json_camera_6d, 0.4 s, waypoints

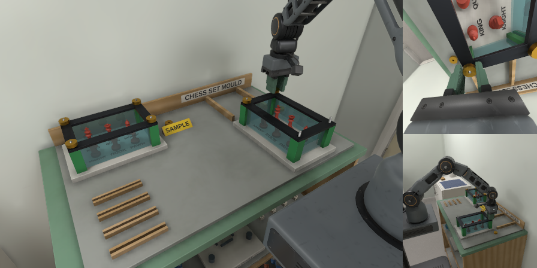R 242 -153 837, -1 82 57, -92 21 -32, 25. Base. Camera 495, -1 -81 -58
{"arm": {"position": [0.242, -0.153, 0.837], "rotation": [0.380, 0.530, -0.758, -0.925, 0.211, -0.317], "gripper": 0.025}, "base": [0.000, 0.000, 0.000]}

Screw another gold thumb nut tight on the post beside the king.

{"arm": {"position": [0.242, -0.153, 0.837], "rotation": [0.378, 0.531, -0.759, -0.926, 0.209, -0.315], "gripper": 0.040}, "base": [0.000, 0.000, 0.001]}
